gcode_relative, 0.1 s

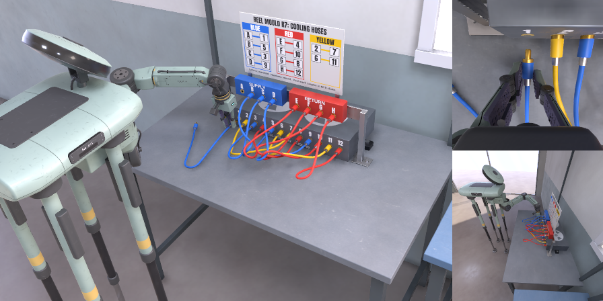R 733 -74 63, 19 0 -98, -2 -100 0, 16. Base. Camera -605 -1146 1210, 61 51 -60, 57 -81 -11

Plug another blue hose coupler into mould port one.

G91 G1 X6.1 Y-0.3 Z0.4 A0.0 B0.0 C0.5 S0.0
